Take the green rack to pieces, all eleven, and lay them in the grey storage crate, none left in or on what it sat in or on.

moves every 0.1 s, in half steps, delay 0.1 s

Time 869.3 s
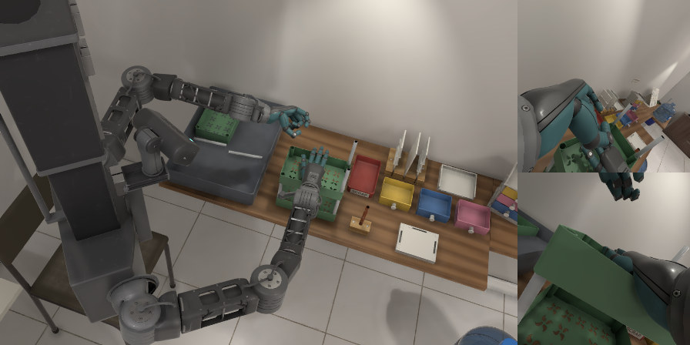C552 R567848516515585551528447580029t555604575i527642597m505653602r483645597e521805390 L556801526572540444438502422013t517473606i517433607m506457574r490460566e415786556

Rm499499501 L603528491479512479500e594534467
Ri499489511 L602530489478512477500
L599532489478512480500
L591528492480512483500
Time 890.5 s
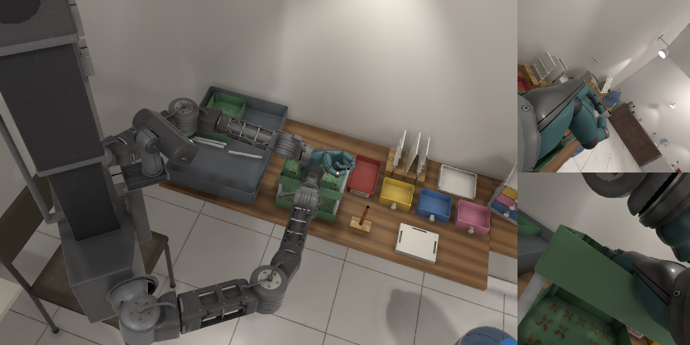C552 R566848516515585551528447580030t555604575i526644596m505653602r482646596e521805389 L587806488553504416415499447000t514463605i519443608m507455563r490458556e453800537

L496484496
L496484496
L496484496t506487493r500499499
L496484499
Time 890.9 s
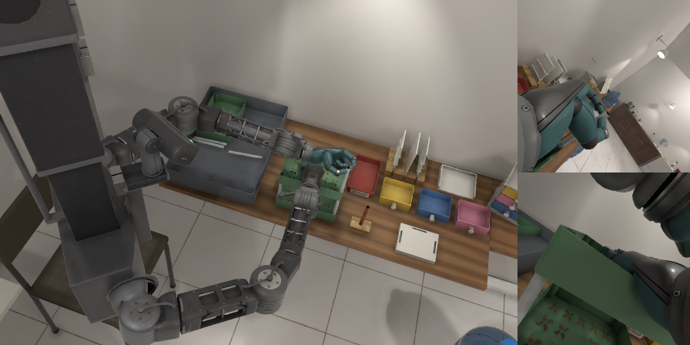C552 R566848516515585551528447580030t555604575i526643597m505653602r482646596e521805389 L587803488553504415415499447000t514463605i519443608m507455563r490458556e453799537

L496484499503500500500
L494488497
Rr501494506
L494522497
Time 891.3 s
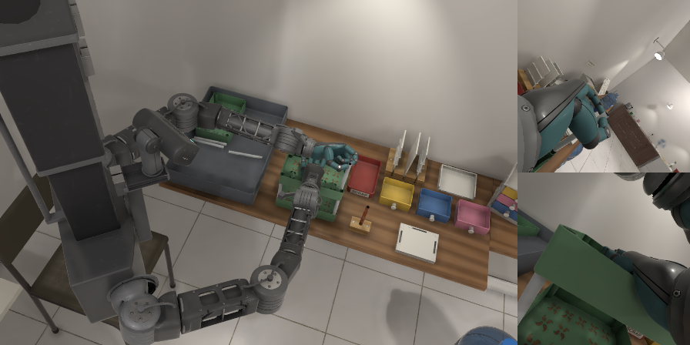C552 R566848516515585551528447580029t555604575i527643597m505653602r482646597e521805389 L587798488553504415415501447000t517464606i519444607m507455563r490457555e453796537

Rr500494506
hold
Ri499491510
L494508497499500501500
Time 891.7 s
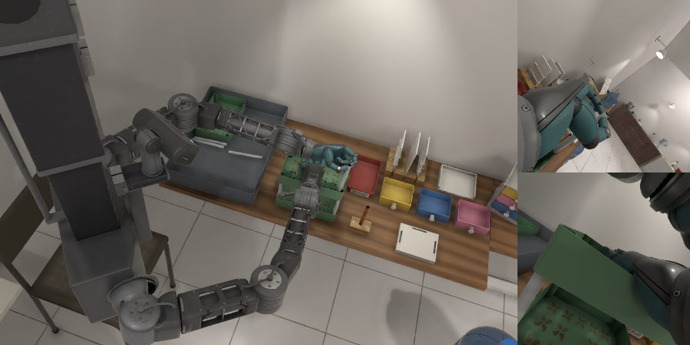C552 R566848516515585551528447580029t555604575i527643597m505653602r483644598e521805389 L587800488553505416415501447000t517464606i519443607m507455563r490457555e453796537

L496510496
hold
hold
hold
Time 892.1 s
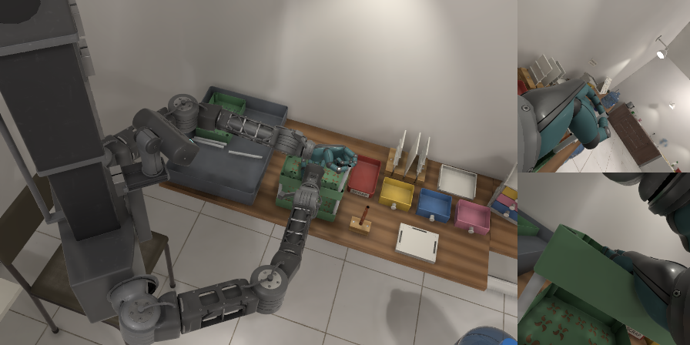C552 R566848516515585551528447580030t555604575i527644596m505653602r483644598e521805389 L587801488553504416415500447000t517464606i519444607m507455563r490457555e453796537

L493494496
L493480496t504486493
L492460500
L487448504503498503500
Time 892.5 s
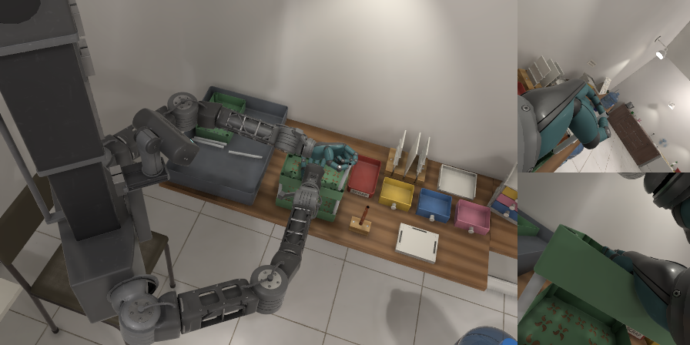C552 R566848516515585551528447580030t555604575i527644596m505653602r483644598e521805389 L587796488553504415415500447000t518464606i519444607m507455563r490457555e452792537

L473450518508494509500
L456466532513490513500
Ri499490510 L439480549520486517500e439430532
L429492556525484520500e429418528
